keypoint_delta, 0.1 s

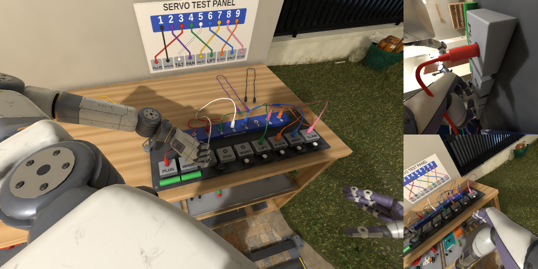R 351 418 120, -76 53 37, 51 15 85, 96, tips 15 -12 123, 21 106 124, 4 106 125, -13 107 122, -28 104 102. L 25 482 323, 80 50 33, -38 0 93, 0, tips 17 -36 106, 18 -58 108, 7 -45 63, -10 -43 56, -22 -42 51. Base. Head 40 50. Camera 525, 0 77 64, 100 0 0

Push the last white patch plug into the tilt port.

R500500500t500500500 L500500501499501504502501496t500504500i500497500m500500500r500500500l501501501 B500500500 E499500
